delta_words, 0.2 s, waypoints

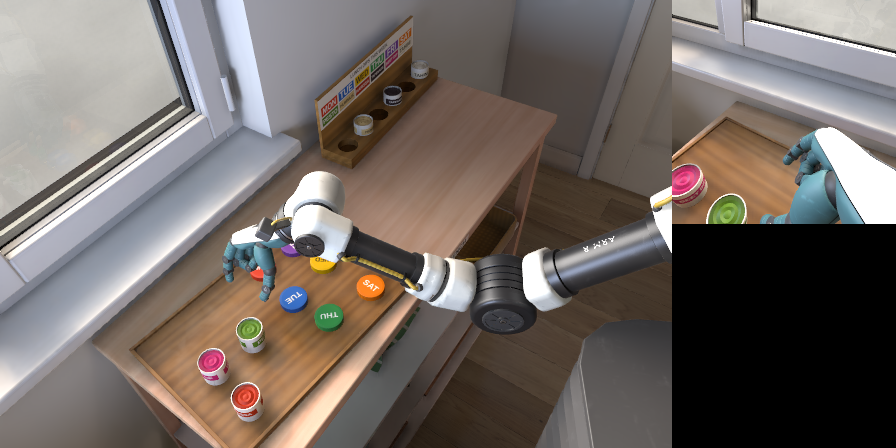R -216 758 566, -25 89 -38, -83 0 56, 42, tips 15 8 124, 15 86 126, 6 44 74, -10 41 66, -22 39 59. Base. Camera 848, -6 74 68, 100 8 0

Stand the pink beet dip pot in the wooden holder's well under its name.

R left 22 down 2 near 48 ccw 5 open 1t500500500i500500500m500500500r500500500l500500500 B500500500
